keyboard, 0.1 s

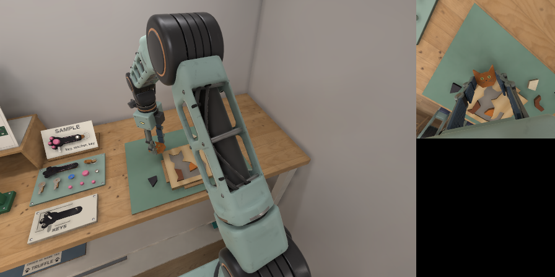R -207 571 540, 0 100 -1, 29 1 96, 54. Base. Camera 654, 0 71 71, 100 0 0

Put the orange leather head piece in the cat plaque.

> d12 f1 s3 e8 x5
